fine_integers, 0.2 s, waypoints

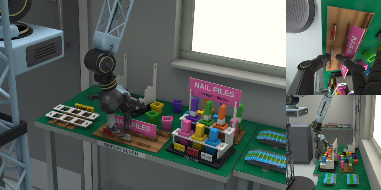R 425 -159 837, 24 -19 -95, 97 12 22, 13, tips 0 -19 176, 30 125 157, 0 17 178, -30 125 157. Camera -756 -957 1605, 78 48 -41, 53 -85 2
42463,-15864,83650,18978,21035,310,1268,0,-1916,17579,3034,12493,15673,0,1682,17820,-3034,12456,15709

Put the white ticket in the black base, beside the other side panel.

42372,-15877,82238,18973,21039,308,1273,0,-1865,17606,3034,12529,15698,0,1669,17842,-3034,12450,15715
